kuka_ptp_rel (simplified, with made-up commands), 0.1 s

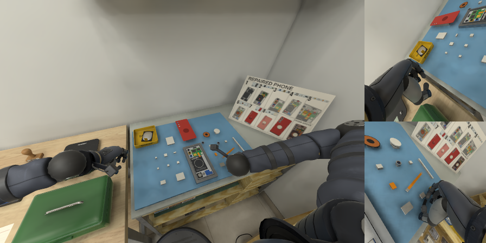R joints 82 66 -123 139 31 -99 143, 348 -335 890, 2 -4 -100, 50 -86 4, 10, tips 17 29 107, 18 65 107, 6 43 74, -10 40 66, -22 39 60. L joints 82 63 -98 133 46 -57 57, 440 168 969, 0 0 -100, -90 43 0, 6, tips 18 -32 106, 18 -61 108, 7 -43 74, -10 -40 66, -21 -39 59. Torso joints 741. Base. Camera 131 -20 1458, 71 -18 -68, -24 -97 0

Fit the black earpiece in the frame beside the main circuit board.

R: GRIP(5.3)
R: SET_thumb({thumb_x 0.1, thumb_y 2.5, thumb_z 0.0})
R: SET_index({index_x 0.0, index_y -2.0, index_z 0.5})
L: GRIP(6.1)
